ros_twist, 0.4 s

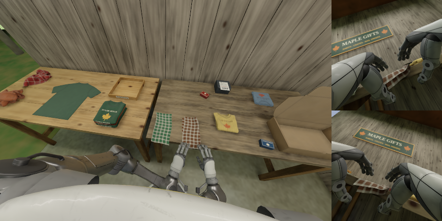R 386 -166 1, 82 34 -47, 50 -1 87, 80, tips 11 3 134, 25 99 136, 7 99 135, -12 100 132. L 387 -84 -9, 81 -34 -47, -50 0 -87, 82, tips 11 -2 134, 25 -100 136, 7 -100 135, -12 -101 131. Base. Head 9 52. Camera 126 10 733, 61 9 -78, 15 -99 0

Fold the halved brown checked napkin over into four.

right_twist: {linear: {x: 0.050, y: 0.003, z: 0.006}, angular: {x: 0.00, y: 0.00, z: 0.00}}
right_gripper: {position: 0.081}
right_thumb: {thumb_x: 0.000, thumb_y: 0.000, thumb_z: 0.000}
right_index: {index_x: 0.000, index_y: 0.000, index_z: 0.000}
right_middle: {middle_x: 0.000, middle_y: 0.000, middle_z: 0.000}
right_ring: {ring_x: 0.000, ring_y: 0.000, ring_z: 0.000}
left_twist: {linear: {x: 0.052, y: -0.004, z: -0.004}, angular: {x: 0.00, y: 0.00, z: 0.00}}
left_gripper: {position: 0.083}
left_thumb: {thumb_x: 0.000, thumb_y: 0.000, thumb_z: 0.000}
left_index: {index_x: 0.000, index_y: 0.000, index_z: 0.000}
left_middle: {middle_x: 0.000, middle_y: 0.000, middle_z: 0.000}
left_ring: {ring_x: 0.000, ring_y: 0.000, ring_z: 0.000}
cmd_vel: {linear: {x: 0.000, y: 0.000}, angular: {z: 0.000}}
head: {pan: 0.00, tilt: 0.00}
